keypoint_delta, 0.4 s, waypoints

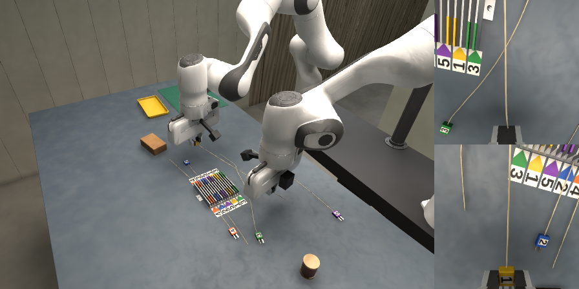R -70 581 788, 0 100 -1, -70 0 -71, 15. L 151 581 564, 0 100 0, 72 0 69, 0. Camera 642, 0 60 80, 100 0 0

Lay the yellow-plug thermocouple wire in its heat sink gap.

R493511501493500487508501515 L442513456503500496498500503
